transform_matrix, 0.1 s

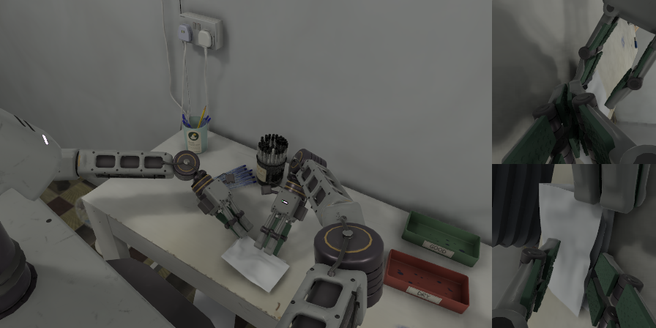R 523 5 41, -74 -5 -67, 67 4 -75, 42. L 519 90 41, 5 -86 -51, 4 -51 86, 1. Camera 30 -288 770, 61 47 -63, 63 -77 4
right matrix: -0.066 0.665 -0.744 0.523 0.998 0.037 -0.055 0.005 -0.009 -0.746 -0.666 0.041; gripper: 0.042
left matrix: 0.998 0.038 0.045 0.519 0.058 -0.509 -0.859 0.090 -0.009 0.860 -0.511 0.041; gripper: 0.001

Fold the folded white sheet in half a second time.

right matrix: -0.066 0.665 -0.744 0.526 0.998 0.037 -0.055 0.005 -0.009 -0.746 -0.666 0.041
left matrix: 0.999 0.032 0.038 0.520 0.049 -0.485 -0.873 0.090 -0.010 0.874 -0.486 0.045; gripper: 0.000
